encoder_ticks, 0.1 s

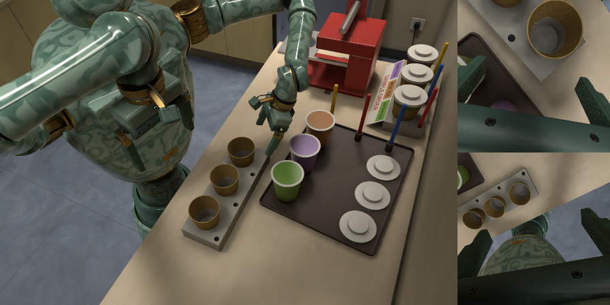R joints 139 32 -94 99 -97 127 -155, 391 -126 470, 0 0 -100, 0 -100 0, 110. L joints 104 61 -111 123 -97 80 -97, 346 208 160, -24 -29 -93, -78 63 0, 110. Torso joints 339. Base. Camera 794 -328 936, -49 42 -77, 74 66 -11
3624,2408,973,3174,948,3490,284,110,3226,2739,783,3443,948,2962,946,110,339,0,0,2048

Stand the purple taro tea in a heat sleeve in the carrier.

3624,2408,973,3174,948,3491,283,110,3219,2729,788,3299,1001,3004,813,110,339,0,0,2048
